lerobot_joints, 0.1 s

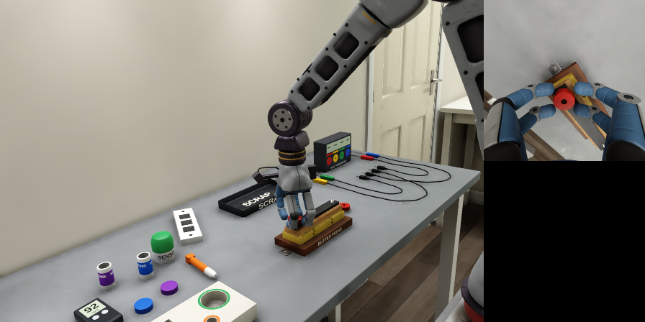R joints -14 15 122 0 43 47, 717 105 62, 0 0 -100, 84 -54 0, 26, tips 18 -21 131, 18 21 131, -18 21 131, -18 -21 131. Torso joints 362. Base. Camera 189 740 483, 70 -64 -30, -69 -72 -7
{"j1.pos": -14.2, "j2.pos": 14.7, "j3.pos": 122.4, "j4.pos": -0.3, "j5.pos": 43.0, "j6.pos": 47.1, "grip.pos": 21, "thumb_x.pos": 18.2, "thumb_y.pos": -21.0, "thumb_z.pos": 131.0, "index_x.pos": 18.4, "index_y.pos": 21.2, "index_z.pos": 130.9, "middle_x.pos": -18.4, "middle_y.pos": 21.2, "middle_z.pos": 130.9, "ring_x.pos": -18.4, "ring_y.pos": -21.3, "ring_z.pos": 130.7, "t1.pos": 361.8, "forward.pos": 0.0, "left.pos": 0.0, "turn_left.pos": 0.0}

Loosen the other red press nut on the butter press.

{"j1.pos": -14.2, "j2.pos": 14.9, "j3.pos": 122.6, "j4.pos": -0.3, "j5.pos": 42.6, "j6.pos": 47.0, "grip.pos": 21, "thumb_x.pos": 18.2, "thumb_y.pos": -20.9, "thumb_z.pos": 131.0, "index_x.pos": 18.4, "index_y.pos": 20.1, "index_z.pos": 130.9, "middle_x.pos": -18.4, "middle_y.pos": 20.1, "middle_z.pos": 131.0, "ring_x.pos": -18.4, "ring_y.pos": -20.3, "ring_z.pos": 130.7, "t1.pos": 361.8, "forward.pos": 0.0, "left.pos": -0.1, "turn_left.pos": 0.0}
